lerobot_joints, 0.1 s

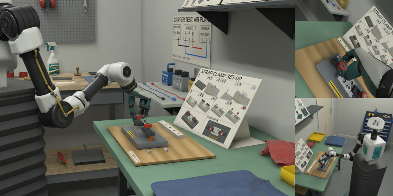R joints 12 7 107 0 -82 12, 491 -283 94, 0 1 -100, 98 -19 0, 24, tips 16 27 124, 24 65 125, 6 65 125, -10 42 57, -22 42 52. Torso joints 437. Base. Camera -741 -1287 481, 77 60 -19, 61 -79 0
{"j1.pos": 11.5, "j2.pos": 7.3, "j3.pos": 107.3, "j4.pos": 0.5, "j5.pos": -82.2, "j6.pos": 11.9, "grip.pos": 25, "thumb_x.pos": 15.5, "thumb_y.pos": 26.7, "thumb_z.pos": 124.4, "index_x.pos": 23.9, "index_y.pos": 65.4, "index_z.pos": 125.3, "middle_x.pos": 5.8, "middle_y.pos": 65.2, "middle_z.pos": 125.4, "ring_x.pos": -9.7, "ring_y.pos": 41.9, "ring_z.pos": 56.8, "little_x.pos": -21.7, "little_y.pos": 41.7, "little_z.pos": 51.8, "t1.pos": 436.7, "forward.pos": 0.0, "left.pos": 0.0, "turn_left.pos": 0.0}

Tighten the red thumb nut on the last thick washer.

{"j1.pos": 14.7, "j2.pos": -1.9, "j3.pos": 101.0, "j4.pos": -23.8, "j5.pos": -85.2, "j6.pos": 33.8, "grip.pos": 9, "thumb_x.pos": 17.3, "thumb_y.pos": 38.8, "thumb_z.pos": 121.4, "index_x.pos": 22.8, "index_y.pos": 58.7, "index_z.pos": 123.4, "middle_x.pos": 6.3, "middle_y.pos": 59.3, "middle_z.pos": 123.6, "ring_x.pos": -10.6, "ring_y.pos": 42.6, "ring_z.pos": 55.7, "little_x.pos": -21.6, "little_y.pos": 42.2, "little_z.pos": 50.8, "t1.pos": 436.8, "forward.pos": -0.1, "left.pos": 0.0, "turn_left.pos": 0.0}
